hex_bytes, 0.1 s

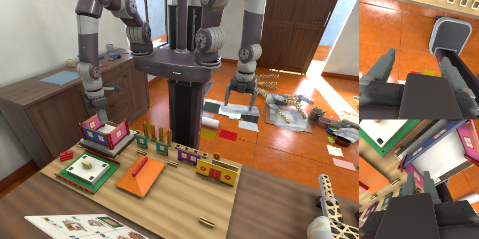R -338 465 653, 0 100 0, -62 0 78, 20. L 263 401 682, 0 100 -1, -91 1 42, 94. Base. Camera 1384, 1 58 82, 100 -1 0

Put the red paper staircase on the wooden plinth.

8A88248008007FB9929B5800800800800800800000800800800
